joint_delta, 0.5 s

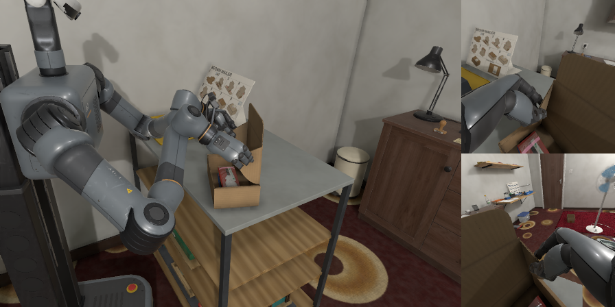R joints 41 45 -55 128 5 -106 143, 567 -104 999, 61 30 -73, 45 -89 1, 0, tips 20 35 124, 24 54 126, 6 45 64, -14 43 56. L joints 31 27 -44 123 -11 -107 125, 570 94 1003, 61 -30 -73, -45 -89 -1, 3, tips 20 -36 124, 25 -61 127, 6 -51 124, -14 -42 57. Torso joints 620. Base. Camera 307 -894 1447, 23 86 -46, 97 -23 5

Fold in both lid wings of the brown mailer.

R507476490498491466516500t500499500i500501500m500500500r500500500 L475547537525555573460499t500501500i500499500m500499500r500501501 T499 B500500500
